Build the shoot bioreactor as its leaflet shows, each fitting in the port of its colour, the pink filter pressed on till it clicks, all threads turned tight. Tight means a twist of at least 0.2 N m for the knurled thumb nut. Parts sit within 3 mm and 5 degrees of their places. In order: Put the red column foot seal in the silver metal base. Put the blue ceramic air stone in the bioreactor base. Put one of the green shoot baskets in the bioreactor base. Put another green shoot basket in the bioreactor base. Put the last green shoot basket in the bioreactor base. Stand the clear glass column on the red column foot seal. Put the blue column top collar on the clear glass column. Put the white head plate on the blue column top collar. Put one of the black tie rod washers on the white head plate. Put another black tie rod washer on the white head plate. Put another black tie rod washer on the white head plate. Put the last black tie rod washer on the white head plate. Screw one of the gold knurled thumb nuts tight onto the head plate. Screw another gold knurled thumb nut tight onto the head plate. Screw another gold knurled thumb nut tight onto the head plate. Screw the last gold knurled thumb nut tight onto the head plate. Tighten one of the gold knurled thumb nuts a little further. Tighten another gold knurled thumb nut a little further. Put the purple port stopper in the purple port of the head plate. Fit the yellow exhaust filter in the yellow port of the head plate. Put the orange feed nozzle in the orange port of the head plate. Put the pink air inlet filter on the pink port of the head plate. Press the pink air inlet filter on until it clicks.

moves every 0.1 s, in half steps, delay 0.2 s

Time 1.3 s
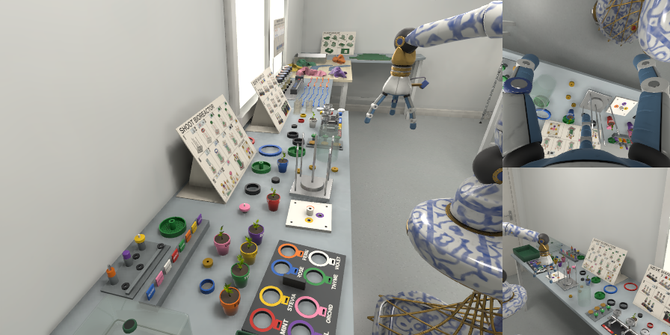C529 R620590496500600500455500411142t500418647i571541647m429541647e659512427

hold
R500496500
R500486500e500486500
R500472500e500470500
R500458500e500458500
R500450500e502456499
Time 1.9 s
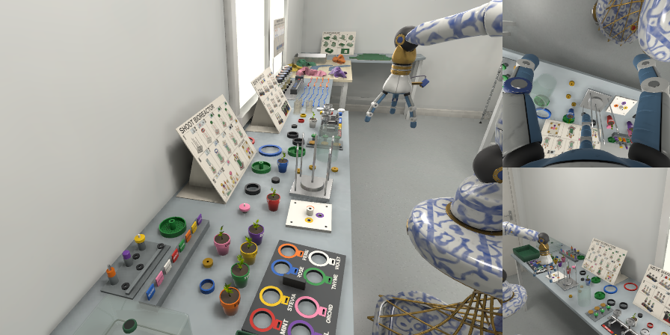C529 R620587496500600500455500411142t500418647i571541647m429541647e659509427

R500446500e502456499
R500452500e500456500
R500456500e500456500
R500458500e500456500
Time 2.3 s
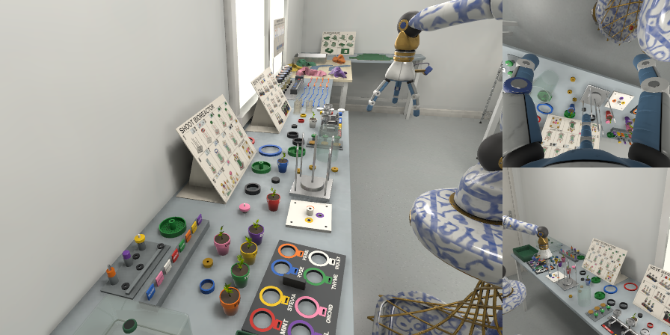C529 R620577496500600500454500411142t500418647i571541647m429541647e659502427

R500454500e500456500
R500456500e500456500
R500456500e500456500
R500458500e498456501
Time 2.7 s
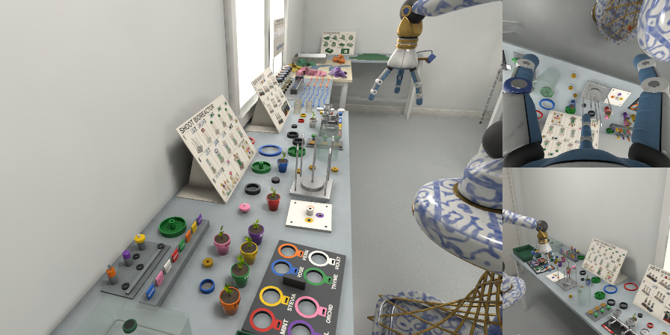C529 R620567496500600500455500411142t500418647i571541647m429541647e659491427

R500456500e500456500
R500458500e500456500
R500464500e498456501
R500476500e496464502
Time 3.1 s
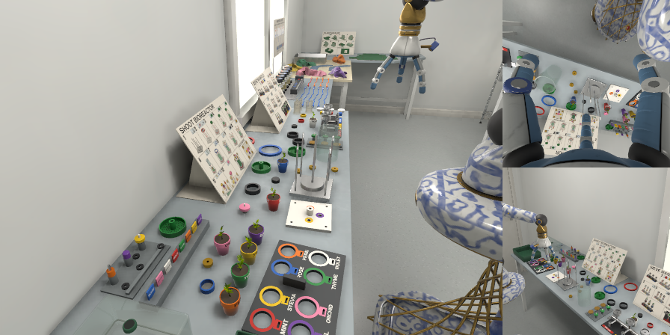C529 R620558496500600500455500411142t500418647i571541647m429541647e659482427

hold
R500498500
hold
hold
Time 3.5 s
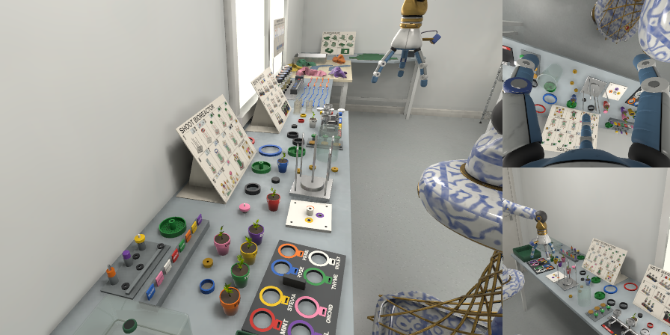C529 R620555496500600500454500411142t500418647i571541647m429541647e658477427

hold
R478506489500506500500t500504500i497498500m503498500
R451516477500510500500t500504501i495497502m505497502
R424526464500516500500t500515504i481489505m519489505
R408530457500520500500t500502500i499499500m501499500
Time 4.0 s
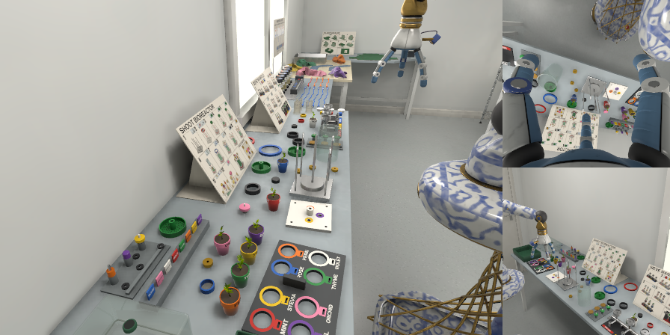C529 R617556495500600500452500412142t500420647i569540647m431540647e657477427

R401532451500522500500t500510502i487492503m513492503
R397532449499522503500t500494497i508504496m492504496
R397534449499522503500t500503500i495498500m505498500
R397534449498522501500t500494498i509505497m491505497
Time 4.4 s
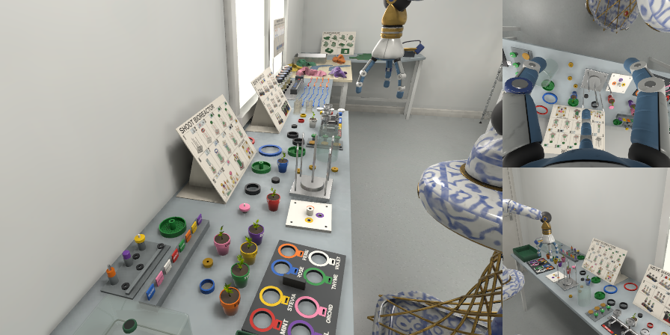C529 R598562486501600500440501420121t500430649i558533650m442533650e649478428

R395534450500524500500t500496499i506504498m494504498
R395534450501524502500
R397534449499522503500
R398534451499522503500
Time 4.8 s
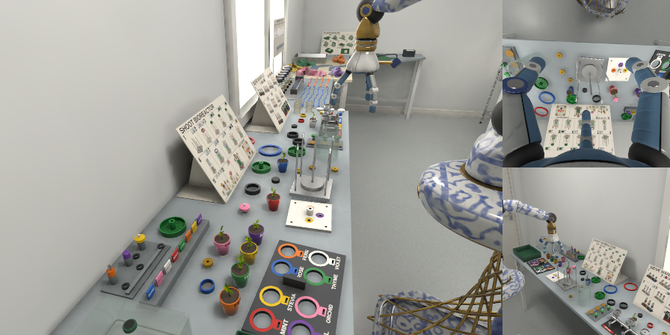C529 R579569477501600500429501429132t500425647i564537648m436537648e639480429

R398534451499522503500
R395534450499524503500
R397534449499524503500e421544484
R398534451501522502500e421548479
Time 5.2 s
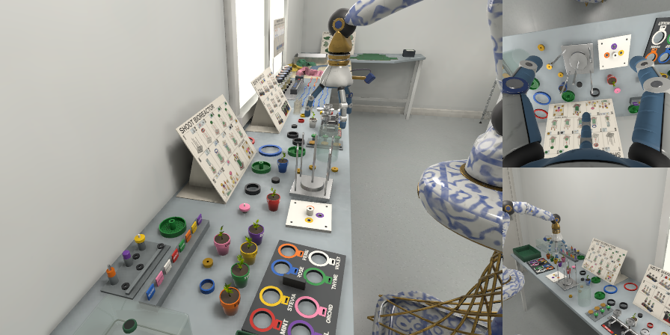C529 R555577465501600500417501444138t500423647i566538647m434538647e620487428

R402534453501520502500
R408532457499520503500
R425524466499516503500
R445516475499512503500
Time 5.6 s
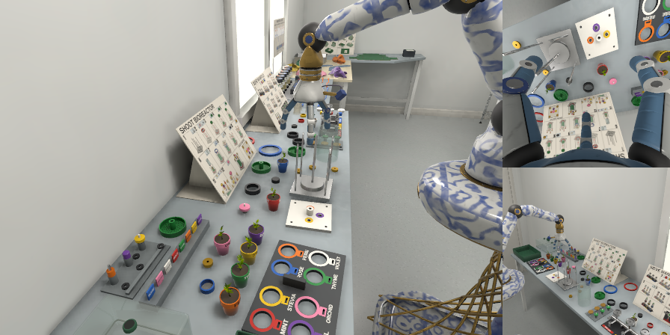C529 R535584455501600500409501458138t500423647i566538647m434538647e604498425

R473508487
hold
hold
R501498502500500500500
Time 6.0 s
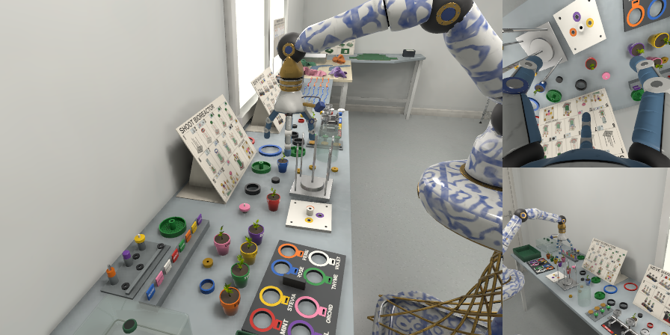C529 R525587451500600500407500464138t500423647i566538647m434538647e599503424

hold
hold
hold
hold
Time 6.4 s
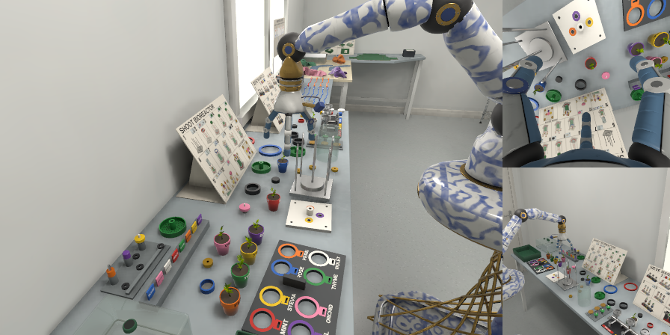C529 R525587451500600500407500464138t500423647i566538647m434538647e599503424

B501499500
B504494500
B508487500
R499500503 B513480500
B518474500
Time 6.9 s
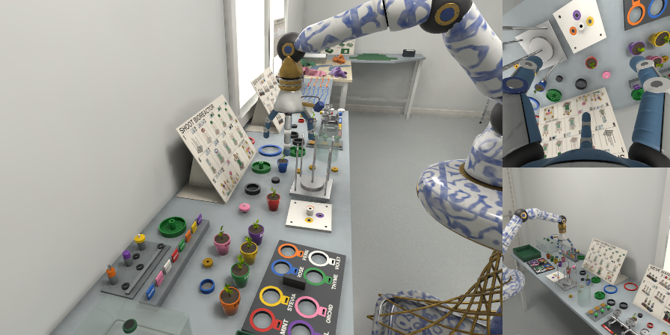C529 R525587453500600500407500464138t500423647i566538647m434538647e598503427

B522468500
B526463500
B530457500
B533452500
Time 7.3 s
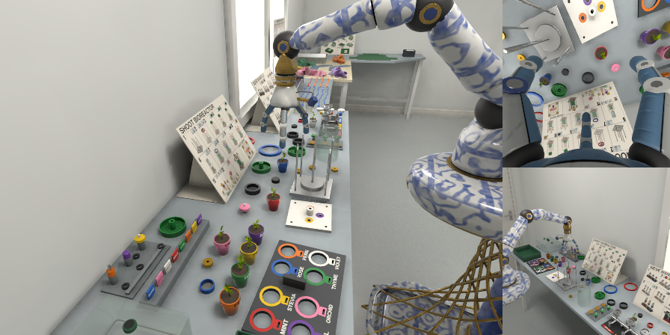C529 R523587468500600500407500464138t500423647i566538647m434538647e596503442

B535448499
B537445499
B540442500
B542440500
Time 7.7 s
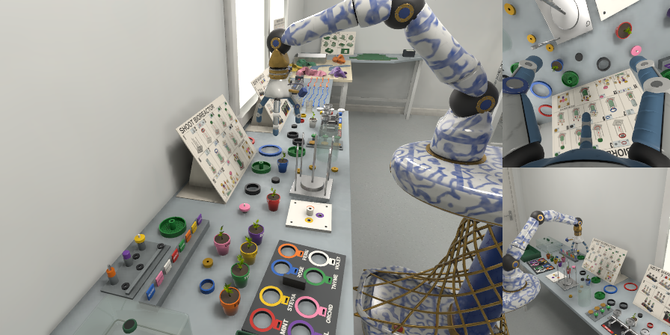C529 R520587494500600500407500465138t500423647i566538647m434538647e593503468

B542439500
B542439499
B542439500
B541440500
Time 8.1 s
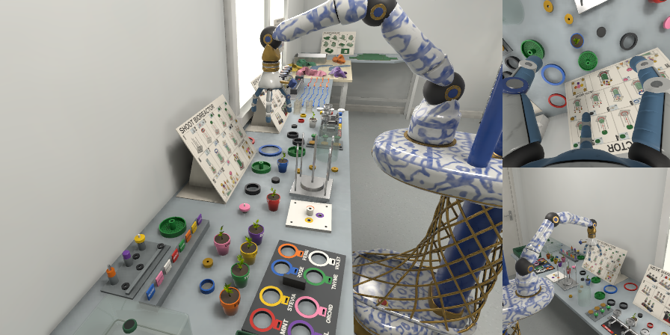C529 R516587525500600500407500465138t500423647i566538647m434538647e589503498

B540441500
B538444499
B536447499
B533452500
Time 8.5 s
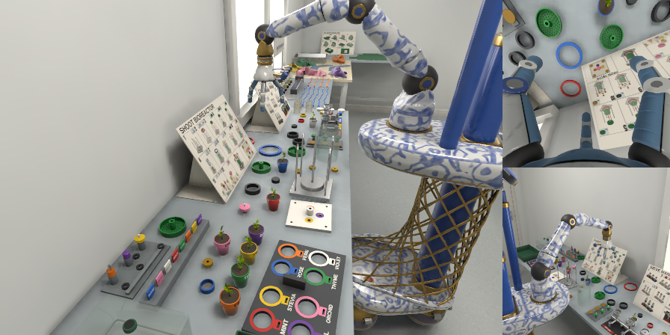C529 R512587554500600500406500465138t500423647i566538647m434538647e585503527

B530456500
B527461500
B523467500
B519473500
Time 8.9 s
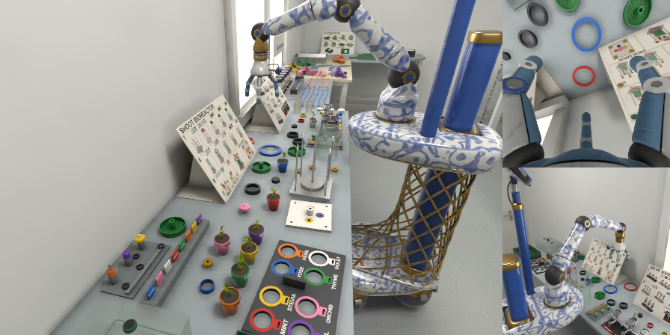C529 R509587577500600500406500465138t500423647i566538647m434538647e582503550

B514479500
B510486500
B505493500
hold
